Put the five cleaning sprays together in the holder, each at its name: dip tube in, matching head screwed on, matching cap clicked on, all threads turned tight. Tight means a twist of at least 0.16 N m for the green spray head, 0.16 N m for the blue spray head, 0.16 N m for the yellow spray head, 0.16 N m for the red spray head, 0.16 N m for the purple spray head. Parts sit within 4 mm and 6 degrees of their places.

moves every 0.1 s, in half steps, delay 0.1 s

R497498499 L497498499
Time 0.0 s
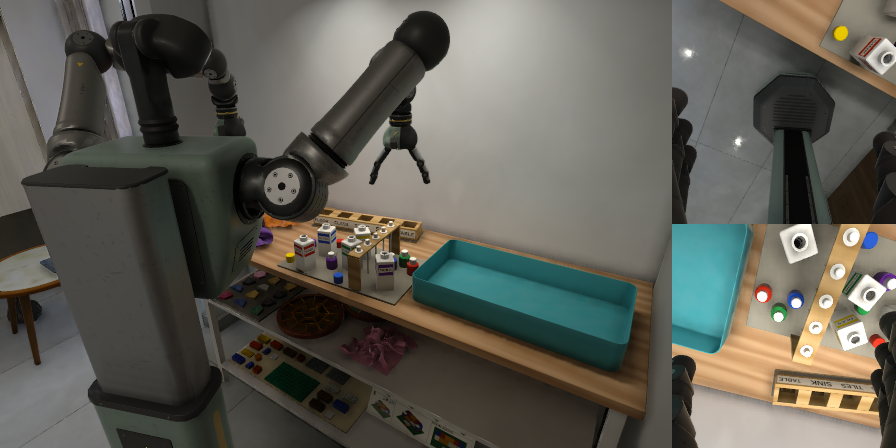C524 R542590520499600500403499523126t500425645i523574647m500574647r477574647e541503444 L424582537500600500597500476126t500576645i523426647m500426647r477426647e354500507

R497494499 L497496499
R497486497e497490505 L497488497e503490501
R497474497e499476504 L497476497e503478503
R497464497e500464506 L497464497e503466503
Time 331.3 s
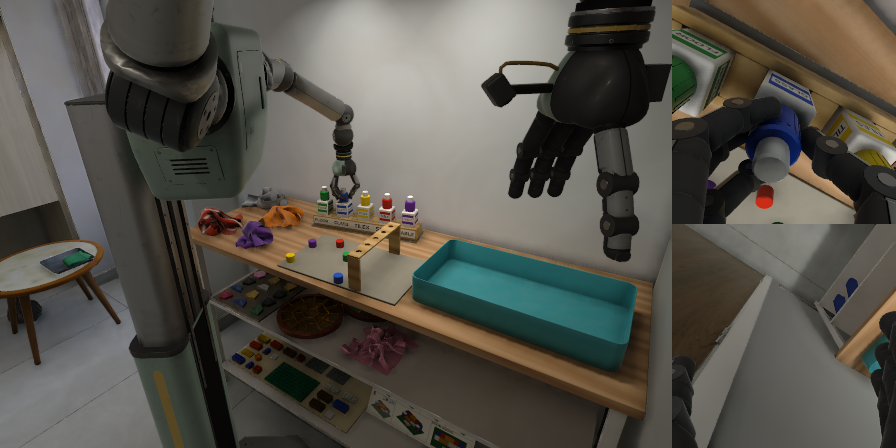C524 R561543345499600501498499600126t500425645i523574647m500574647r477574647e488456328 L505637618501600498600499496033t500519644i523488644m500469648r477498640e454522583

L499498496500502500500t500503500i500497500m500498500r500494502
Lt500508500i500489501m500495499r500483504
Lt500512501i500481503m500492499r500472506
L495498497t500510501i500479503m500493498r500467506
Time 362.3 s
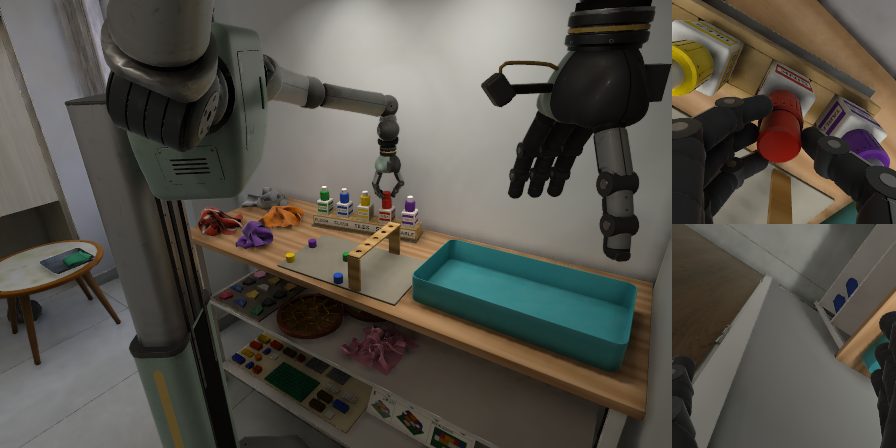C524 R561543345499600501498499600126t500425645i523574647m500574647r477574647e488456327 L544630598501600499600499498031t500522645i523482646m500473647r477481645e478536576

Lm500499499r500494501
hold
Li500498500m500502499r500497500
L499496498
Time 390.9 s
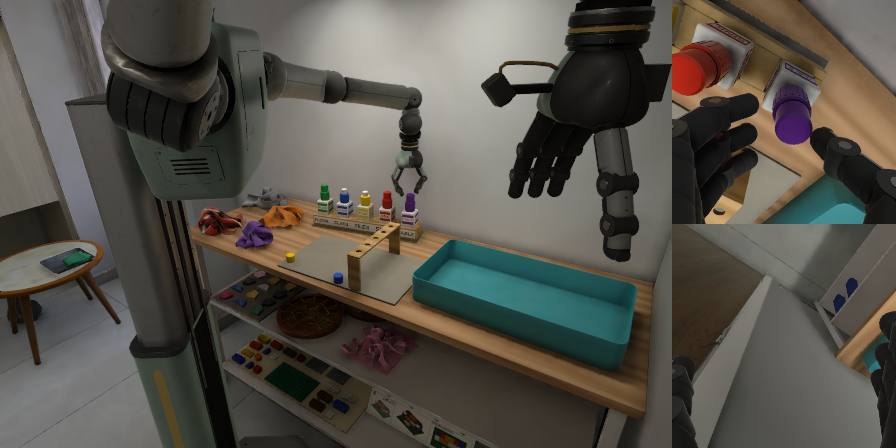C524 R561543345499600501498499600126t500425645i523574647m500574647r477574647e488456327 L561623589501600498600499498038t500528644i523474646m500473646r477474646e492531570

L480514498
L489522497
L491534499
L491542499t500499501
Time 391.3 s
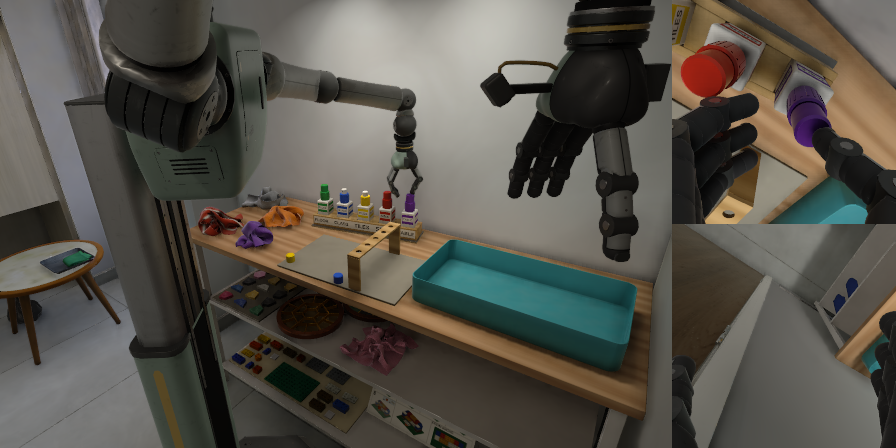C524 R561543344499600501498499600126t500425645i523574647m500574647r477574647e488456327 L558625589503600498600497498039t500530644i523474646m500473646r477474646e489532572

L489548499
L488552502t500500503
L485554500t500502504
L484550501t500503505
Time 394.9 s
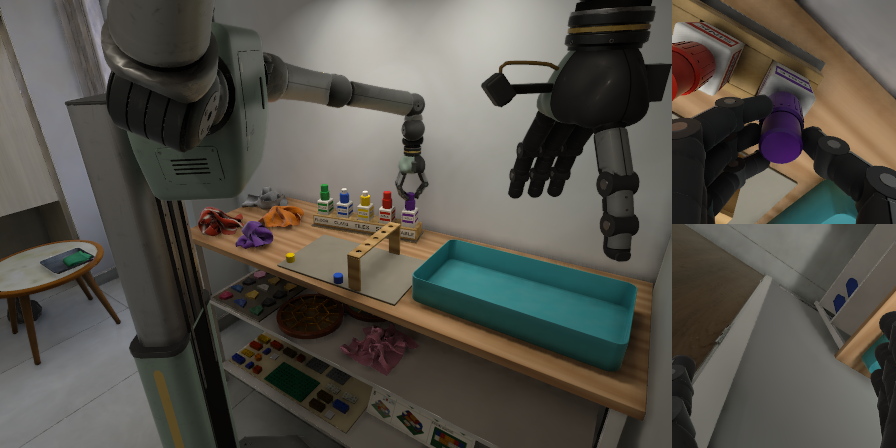C524 R561543345499600501498499600126t500425645i523574647m500574647r477574647e488456327 L564628589501600498600499498025t500520644i523484645m500477647r477484645e499534565

L497496497t500493498
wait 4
L495496497
hold
hold
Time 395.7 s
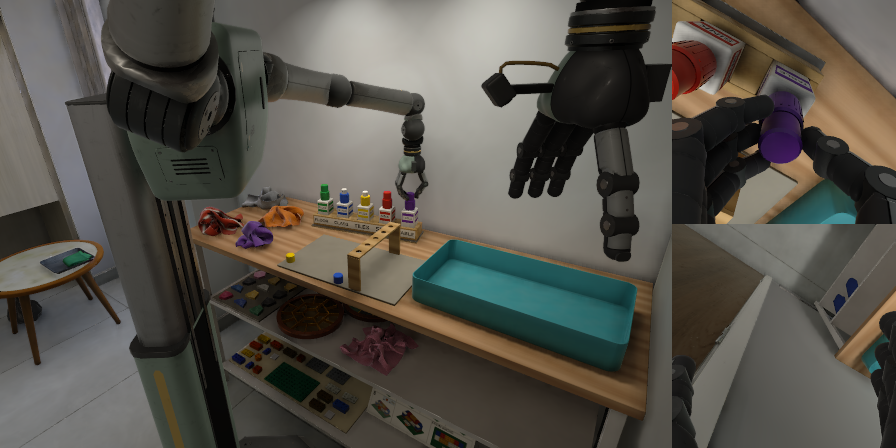C524 R561543345499600501498499600126t500425645i523574647m500574647r477574647e488456327 L564628589501600498600499498025t500520644i523484645m500477647r477484645e498534565

hold
L497500497i500501500m500510497r500501500
L497504497
L497504497
L497504497t500495499m500508498
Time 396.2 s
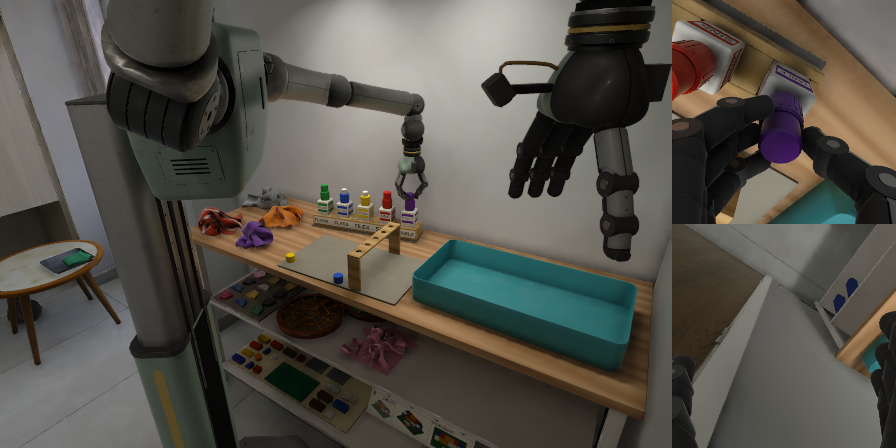C524 R561543345499600501498499600126t500425645i523574647m500574647r477574647e488456327 L564629589501600498600499498025t500520644i523485645m500477647r477485645e499534565

Lt500498500m500503500
Lt500501500i500499500m500499500r500499500
hold
Li500498500m500499500r500498500
L497498499t500501500i500498500m500499500r500498500
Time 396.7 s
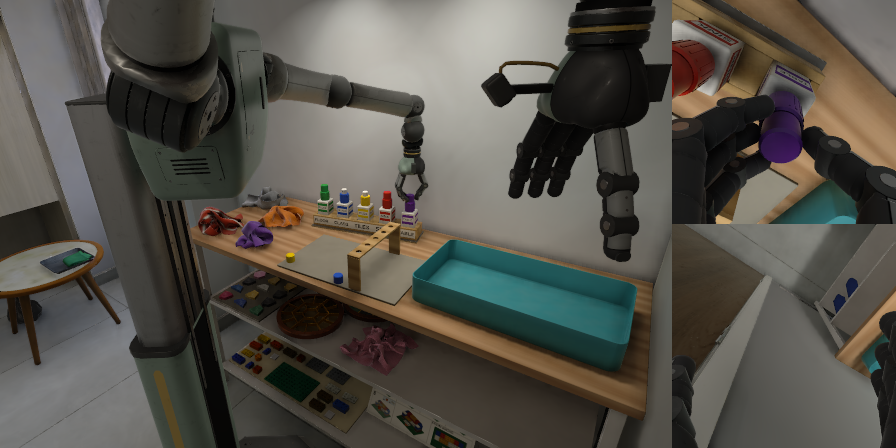C524 R561543345499600501498499600126t500425645i523574647m500574647r477574647e488456327 L564630588501600498600499498028t500521645i523484645m500476647r477484645e499535565

Lt500503500i500496500m500497500r500496500
Lt500507500i500492501m500494500r500492501
Li500492501m500496499r500492501
Li500493501m500499499r500493501
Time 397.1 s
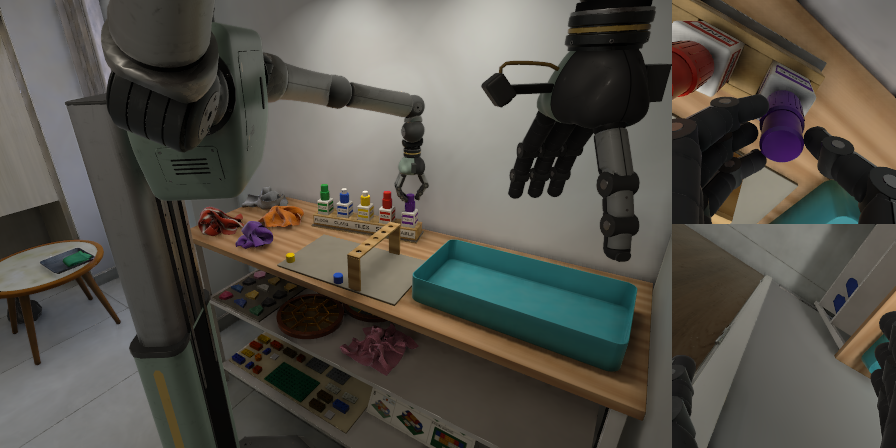C524 R561543345499600501498499600126t500425645i523574647m500574647r477574647e488456327 L564630588501600498600499498037t500526645i523477646m500472647r477478646e499535565

hold
hold
L497494497m500501500
L497480497i500499500r500499500
L493466498
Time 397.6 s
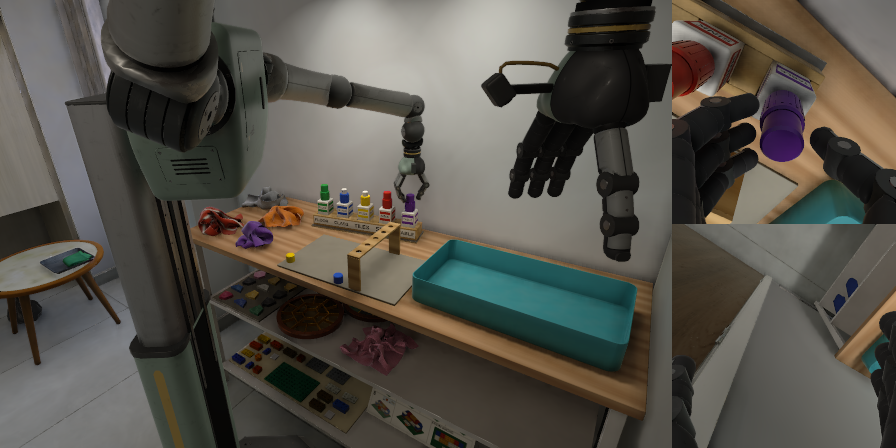C524 R561543345499600501498499600126t500425645i523574647m500574647r477574647e488456327 L564629588501600498600499498038t500528645i523474646m500472646r477474646e498534565

L479464492
L459470484t500501500i500499500m500499500r500499500
L433480473
L411486465500502500500i500499500r500499500
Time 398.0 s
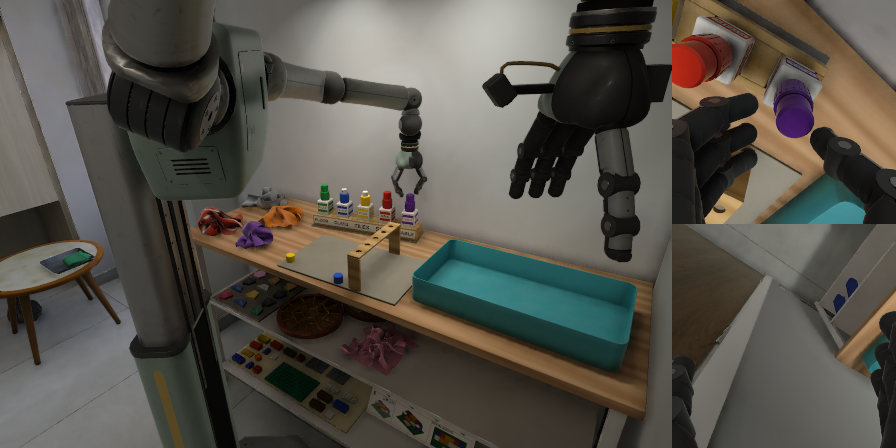C524 R561543345499600501498499600126t500425645i523574647m500574647r477574647e488456327 L559623586501600499600499498039t500529645i523473646m500473646r477473646e487531573

L399492460
L399494459
L398496457
L398496457
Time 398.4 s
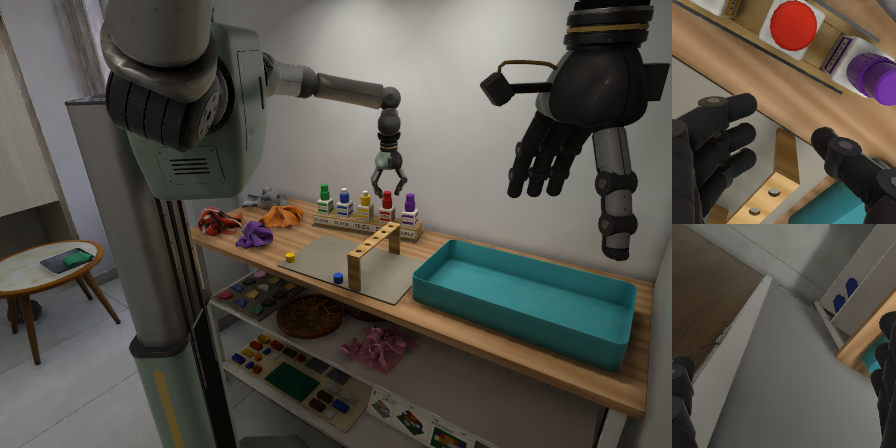C524 R561543345499600501498499600126t500425645i523574647m500574647r477574647e488456327 L538621578501600499600499497040t500529645i523472646m500472647r477472647e466525581

L396498457498502501500
L399498459
L399498459
L396500457
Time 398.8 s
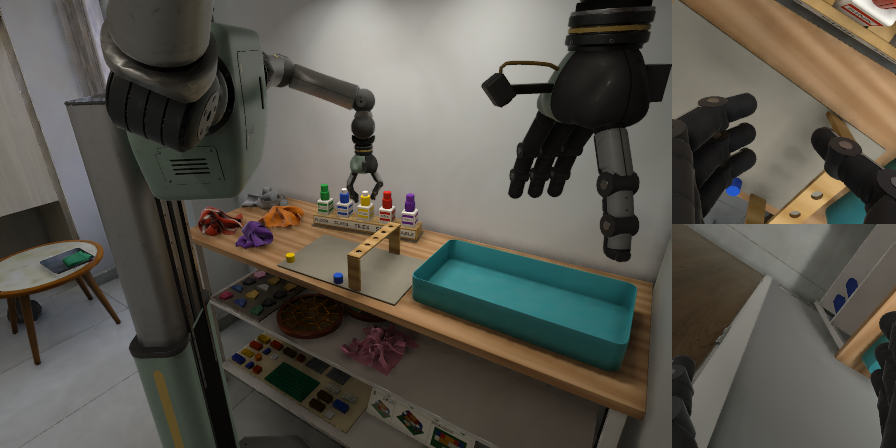C524 R561543345499600501498499600126t500425645i523574647m500574647r477574647e488456328 L519621570501600499600499496040t500529645i523472646m500472647r477472647e453518584

L399502459
L399504459500502500500e439462494
L399508460e447466492
L401514460
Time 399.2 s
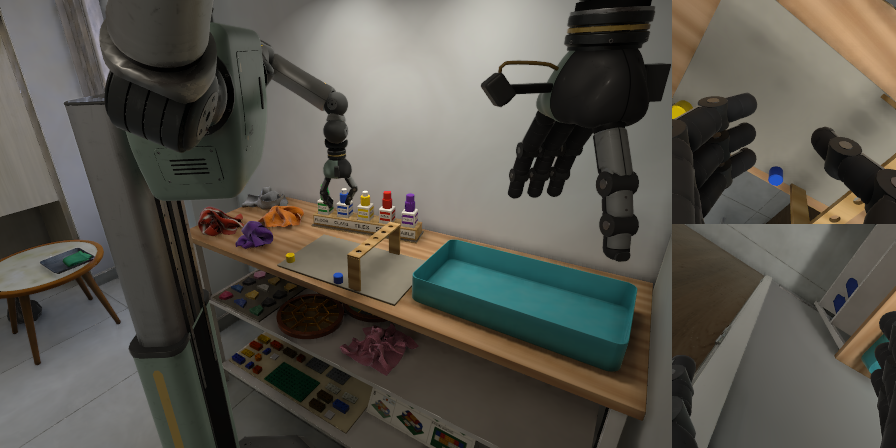C524 R561543345499600501498499600126t500425645i523574647m500574647r477574647e488456328 L497622561500600499600500495040t500529645i523472646m500472647r477472647e439508583

L399522460498502501500
L399530460
L406540462
L411552465
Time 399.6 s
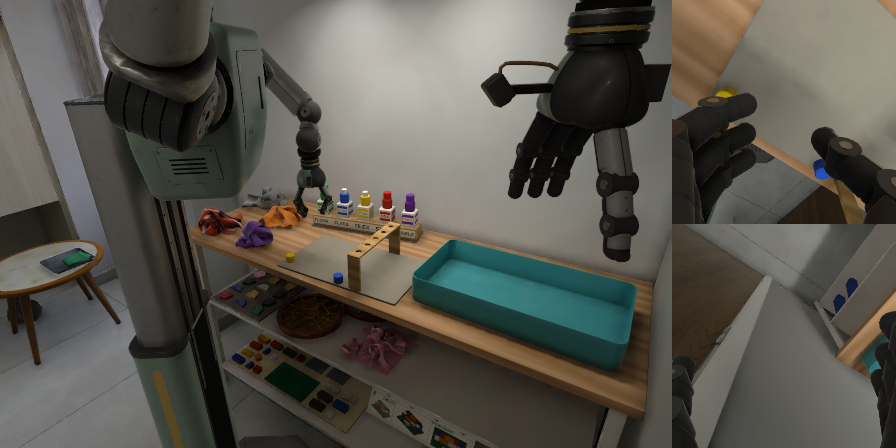C524 R561543345499600501498499600126t500425645i523574647m500574647r477574647e488456328 L473628551500600498600500494040t500529645i523472646m500472647r477472647e431500580

L425566469500502500500
L438578476
L457582484
L476576491
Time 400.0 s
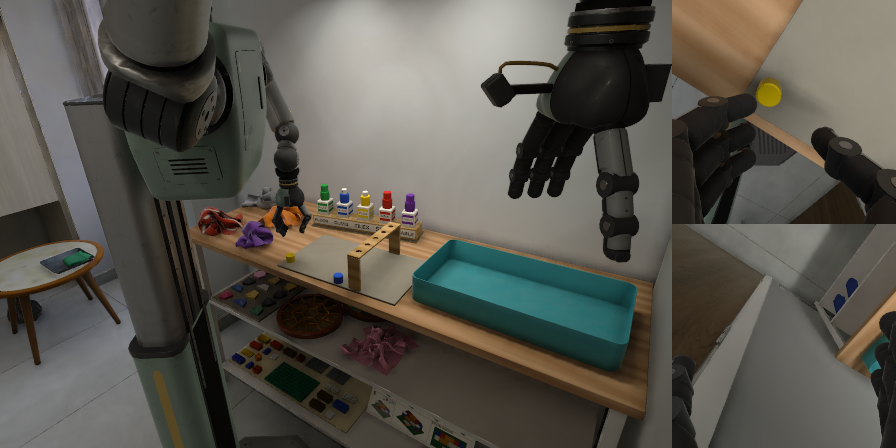C524 R561543344499600501498499600126t500425645i523574647m500574647r477574647e488456328 L460641546500600498600500494040t500529645i523472646m500472647r477472647e435505582

L487560493
L494540495500502500500
L497518499
hold
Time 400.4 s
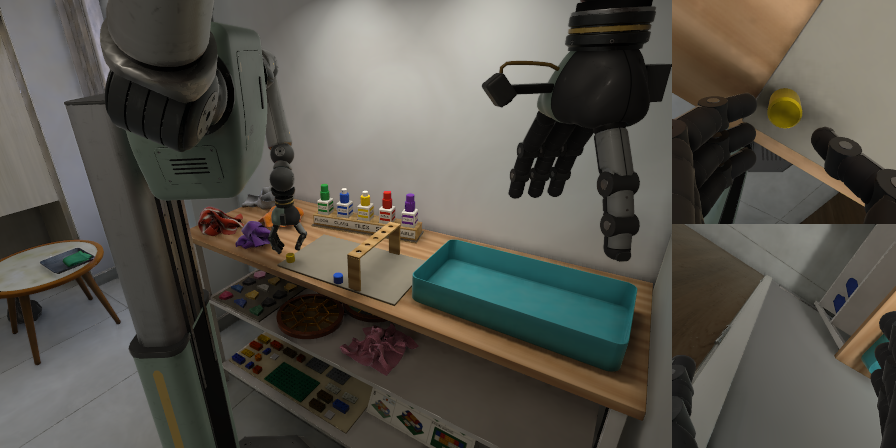C524 R561543345499600501498499600126t500425645i523574647m500574647r477574647e488456328 L457655544500600498600500493040t500529645i523472646m500472647r477472647e443517584

L497498499
hold
hold
hold
L500500500
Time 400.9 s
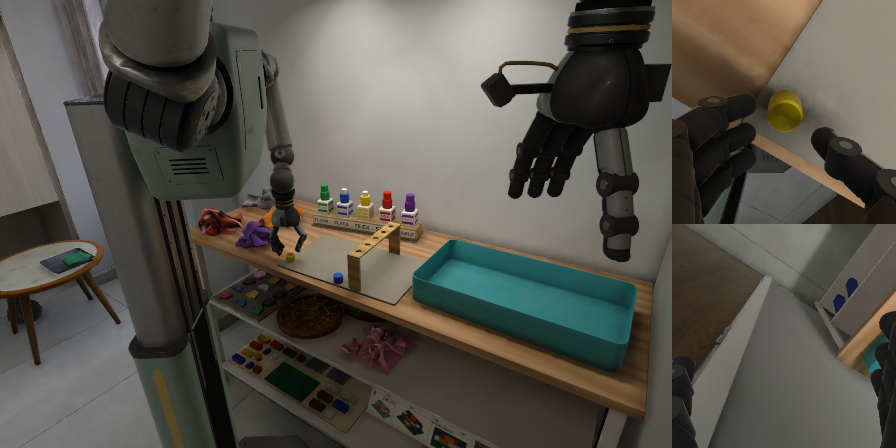C524 R561543345499600501498499600126t500425645i523574647m500574647r477574647e488456328 L457655544500600498600500493040t500529645i523472646m500472647r477472647e443516584

L500500500
hold
hold
L499508503
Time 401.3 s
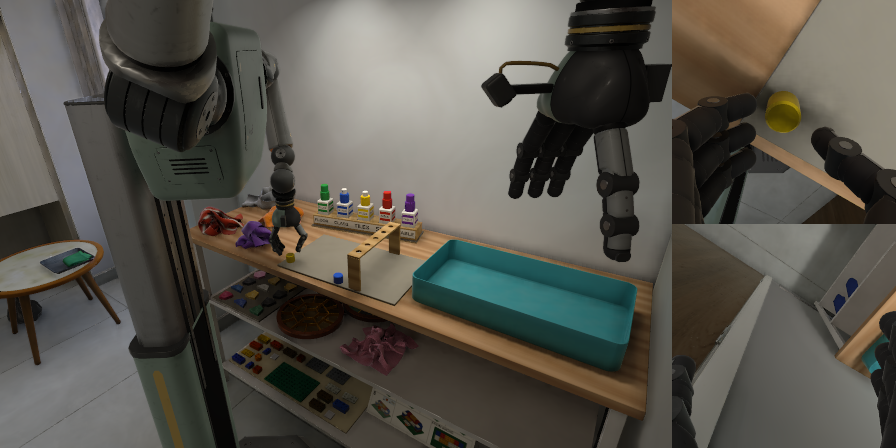C524 R561543345499600501498499600126t500425645i523574647m500574647r477574647e488456328 L457655544500600498600500493040t500529645i523472646m500472647r477472647e444517584

L499518504501500497500
L499528504
L499532503
L497528499
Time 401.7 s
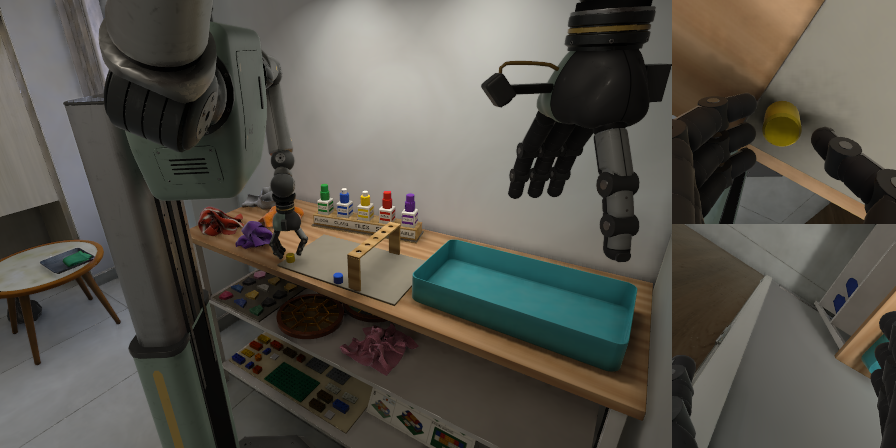C524 R561543345499600501498499600126t500425645i523574647m500574647r477574647e488456328 L457661545501600499600499493040t500529645i523472646m500472647r477472647e447521583

L497518499
L497508499
hold
hold
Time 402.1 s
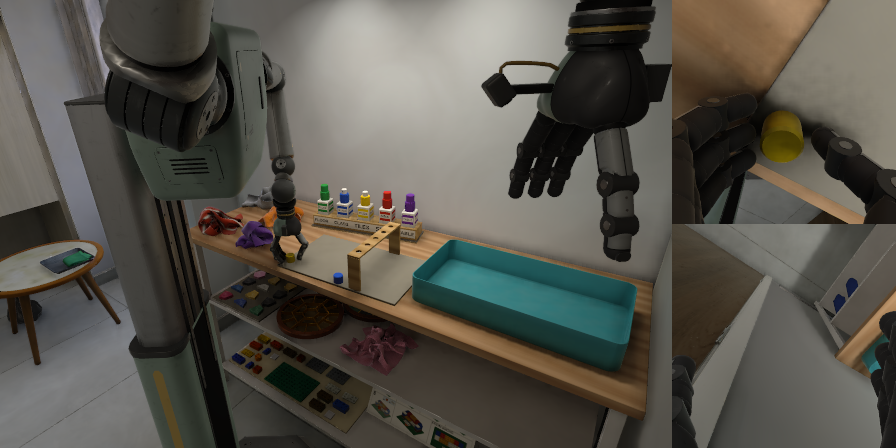C524 R561543345499600501498499600126t500425645i523574647m500574647r477574647e488456328 L457664545501600499600499493040t500529645i523472646m500472647r477472647e448524583

Lt500499500i500501500m500502500r500502500
Lt500495500i500505500m500505500r500505500
L500500500
Li500505500m500505500r500505500
Lt500495500i500505500m500505500r500505500
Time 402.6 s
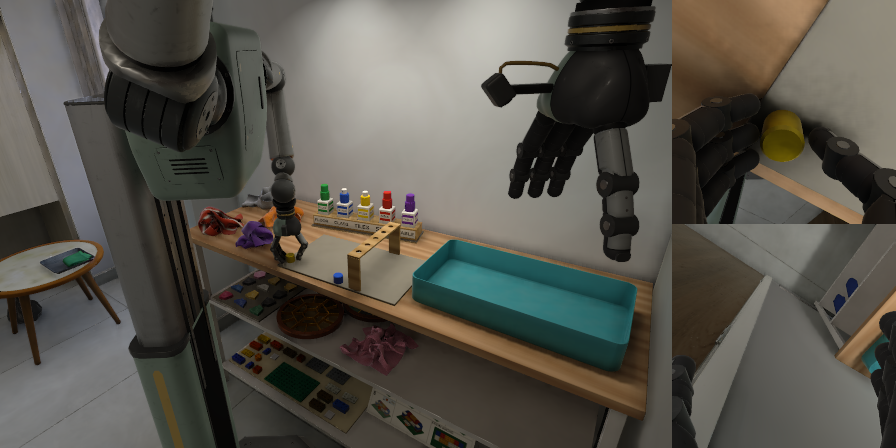C524 R561543345499600501498499600126t500425645i523574647m500574647r477574647e488456328 L457664545501600499600499493032t500526645i523476646m500476646r477476646e448524583

Lt500496500i500505500m500505500r500505500
L497498499t500499500i500500501m500501500r500501500
Lt500497499i500500499m500501499r500500499
Lt500494498i500501499m500503499r500501499
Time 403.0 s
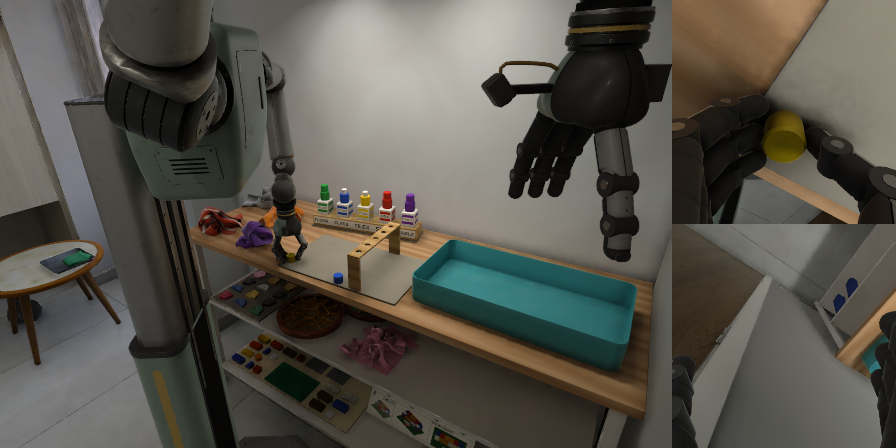C524 R561543345499600501498499600126t500425645i523574647m500574647r477574647e488456328 L457664545501600499600499493028t500524645i523480647m500478647r477480646e448524583

Lt500492497i500503498m500505498r500502499
hold
Li500503500m500507499r500503500
Lt500495499m500508498
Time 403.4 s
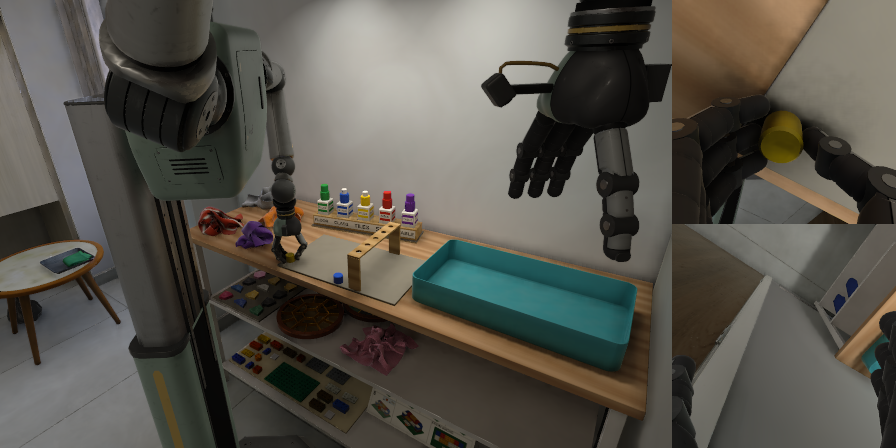C524 R561543345499600501498499600126t500425645i523574647m500574647r477574647e488456328 L457664545501600499600499493026t500520644i523482645m500477647r477482645e448524583

hold
hold
L498482501t500495499i500501500m500509498r500501500
L498462501t500494499
